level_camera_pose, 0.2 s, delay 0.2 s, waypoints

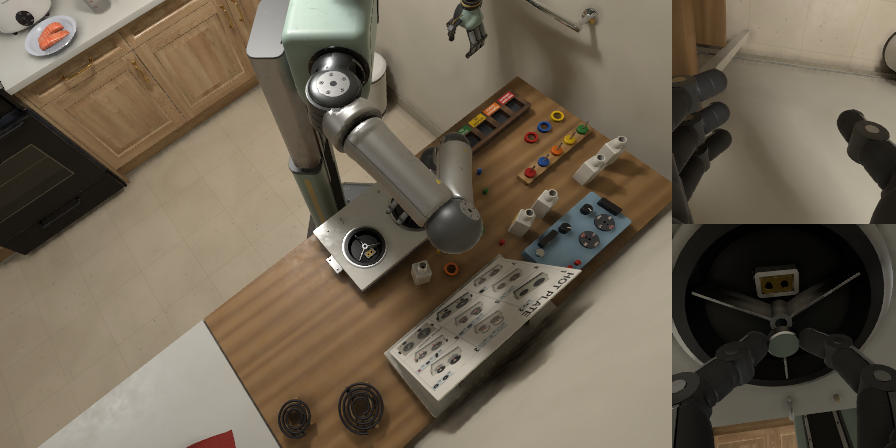R 104 1101 544, -14 99 3, -79 -9 -61, 19, tips 0 -20 144, 23 92 135, 0 17 147, -23 93 135. L 297 1019 1086, 0 100 0, -67 0 75, 73, tips 0 46 145, 23 -45 147, 0 -45 147, -23 -45 147. Base. Camera 1204, -12 91 40, 99 13 0
R526775386486599503421491439019t500500500i500500500m500500500r500500500 L574755522500600500433500575073t500500500i500500500m500500500r500500500 B500500500

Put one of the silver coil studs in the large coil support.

R526776385485599503421490439004t500503499m500495498 L574755521500600500433500575074t500500499
